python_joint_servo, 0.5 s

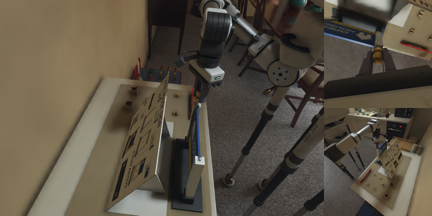R joints 42 111 -69 124 -61 94 58, 558 158 288, 0 0 -100, 49 -87 0, 25. Torso joints 646. Base. Camera 654 683 698, 3 -74 -67, -99 -9 5
arm.servo_j([0.731, 1.934, -1.204, 2.166, -1.071, 1.649, 1.015])
arm.gripper.move(0.025)
torso.move(0.646)
base.move(0.000, 0.000, 0.000)

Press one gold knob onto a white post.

arm.servo_j([0.734, 1.922, -1.225, 2.185, -1.091, 1.632, 1.012])
arm.gripper.move(0.000)
